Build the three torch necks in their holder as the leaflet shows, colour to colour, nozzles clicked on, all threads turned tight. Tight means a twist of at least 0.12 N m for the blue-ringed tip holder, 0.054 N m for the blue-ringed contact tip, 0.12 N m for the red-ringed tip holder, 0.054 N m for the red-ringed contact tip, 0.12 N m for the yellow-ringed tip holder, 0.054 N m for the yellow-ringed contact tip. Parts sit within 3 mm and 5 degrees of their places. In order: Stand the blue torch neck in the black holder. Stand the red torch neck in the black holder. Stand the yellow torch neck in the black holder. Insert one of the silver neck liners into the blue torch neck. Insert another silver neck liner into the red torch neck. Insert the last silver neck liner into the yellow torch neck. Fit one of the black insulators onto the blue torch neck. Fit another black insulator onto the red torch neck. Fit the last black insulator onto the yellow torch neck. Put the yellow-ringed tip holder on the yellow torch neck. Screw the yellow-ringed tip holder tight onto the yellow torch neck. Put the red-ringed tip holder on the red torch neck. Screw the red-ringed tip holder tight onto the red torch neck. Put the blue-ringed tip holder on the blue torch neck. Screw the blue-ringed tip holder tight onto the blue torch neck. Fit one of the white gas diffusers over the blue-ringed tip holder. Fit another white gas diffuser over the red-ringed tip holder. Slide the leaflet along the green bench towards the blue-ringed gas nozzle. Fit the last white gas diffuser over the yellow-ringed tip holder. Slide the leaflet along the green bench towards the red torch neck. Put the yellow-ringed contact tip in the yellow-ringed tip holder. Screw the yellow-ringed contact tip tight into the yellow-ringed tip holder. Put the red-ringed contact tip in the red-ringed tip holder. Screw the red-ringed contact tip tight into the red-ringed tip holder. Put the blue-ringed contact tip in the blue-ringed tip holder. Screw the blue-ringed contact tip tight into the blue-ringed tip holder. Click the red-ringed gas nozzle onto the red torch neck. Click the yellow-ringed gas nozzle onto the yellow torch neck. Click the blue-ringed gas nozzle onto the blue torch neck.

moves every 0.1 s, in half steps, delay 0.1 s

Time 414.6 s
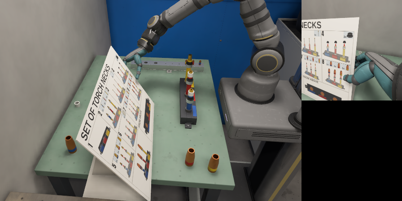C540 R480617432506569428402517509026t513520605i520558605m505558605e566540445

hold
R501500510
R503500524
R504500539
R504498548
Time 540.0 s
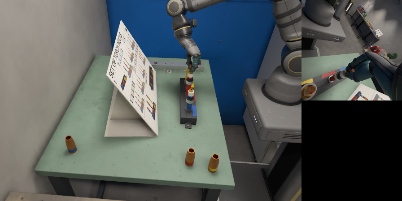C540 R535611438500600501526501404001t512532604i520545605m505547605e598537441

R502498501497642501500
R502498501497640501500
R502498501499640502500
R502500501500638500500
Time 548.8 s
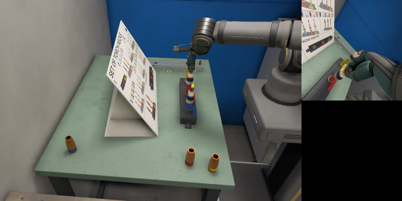C540 R535611437500600500530500596001t512532604i521546605m505546606e602559380

R496500503500590500500
R498498504498548499500
hold
hold
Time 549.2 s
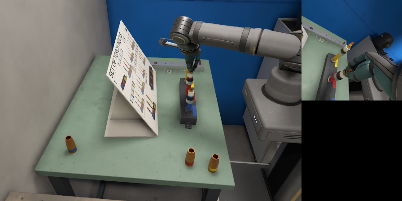C540 R535611437501600501565499576001t512532604i521545605m505546605e591564383

R499498502
hold
R499498502499482502500t501506498i499497499m500497498
R499498502499440502500t500501500i500499500m500499500
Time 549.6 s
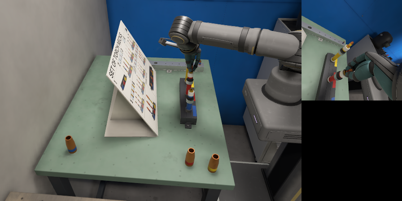C540 R535611437501600500562499578001t512532604i521546605m505546605e591564383

R500498500499398502500t500499500i500501500m500501500
R500496500499370502500t500498500i500502500m500502500
R502496501499360502500t500498500i500502500m500503500
R502496501500358500500t500498500i500502500m500504501
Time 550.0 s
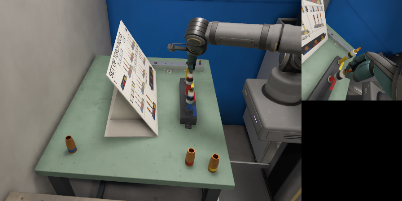C540 R535611437500600500508500600006t512530605i521548605m505548605e607556380

R502498501500358500500t500495500i500505500m500507500
R502498501500358500500t500496500i499505500m500505500
R501500503499360502500
R501502503499368502500
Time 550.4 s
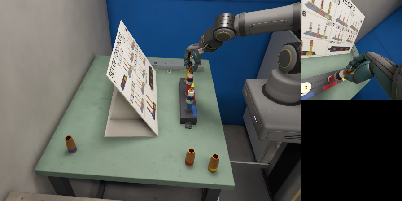C540 R535610437500600500433500574015t512526605i520553605m505554606e625540395

R500504504500376500500
R500508504503384499500
R500508504503388499500
R500506504503386499500
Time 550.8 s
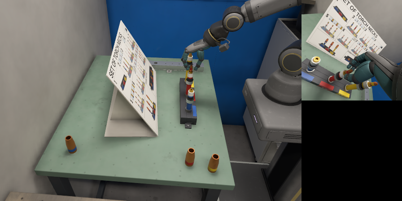C540 R535611437500600500400500507016t512525605i520553605m505554606e631531420

R499502506500378500500
R497500505500370500500
R495498504499364502500
R495498504499362502500
